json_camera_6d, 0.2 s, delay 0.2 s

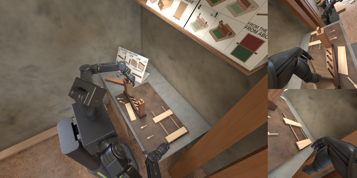R 220 455 1080, 36 46 81, 57 -80 20, 62, tips 12 2 104, 18 76 106, 3 76 105, -11 77 102, -23 75 92. L -30 -41 1299, -7 61 79, -90 -38 21, 31, tips 13 -8 104, 13 -66 105, 5 -38 53, -8 -36 47, -18 -35 42. Base. Camera 1278, -5 -62 -78
{"right": {"position": [0.220, 0.455, 1.080], "rotation": [-0.738, -0.391, 0.550, 0.572, -0.795, 0.202], "gripper": 0.062, "thumb": [0.012, 0.002, 0.104], "index": [0.018, 0.076, 0.106], "middle": [0.003, 0.076, 0.105], "ring": [-0.011, 0.077, 0.102], "little": [-0.023, 0.075, 0.092]}, "left": {"position": [-0.030, -0.041, 1.299], "rotation": [-0.432, 0.695, -0.575, -0.899, -0.385, 0.211], "gripper": 0.031, "thumb": [0.013, -0.008, 0.104], "index": [0.013, -0.066, 0.105], "middle": [0.005, -0.038, 0.053], "ring": [-0.008, -0.036, 0.047], "little": [-0.018, -0.035, 0.042]}, "base": [0.000, 0.000, 0.000]}

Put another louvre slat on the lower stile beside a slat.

{"right": {"position": [0.220, 0.455, 1.080], "rotation": [-0.738, -0.392, 0.549, 0.572, -0.795, 0.201], "gripper": 0.062, "thumb": [0.012, 0.001, 0.104], "index": [0.018, 0.077, 0.106], "middle": [0.003, 0.077, 0.105], "ring": [-0.011, 0.077, 0.102], "little": [-0.023, 0.078, 0.090]}, "left": {"position": [-0.028, -0.041, 1.299], "rotation": [-0.432, 0.665, -0.609, -0.892, -0.415, 0.180], "gripper": 0.017, "thumb": [0.014, -0.020, 0.104], "index": [0.014, -0.055, 0.104], "middle": [0.005, -0.038, 0.053], "ring": [-0.008, -0.036, 0.047], "little": [-0.018, -0.035, 0.042]}, "base": [0.000, 0.000, 0.000]}
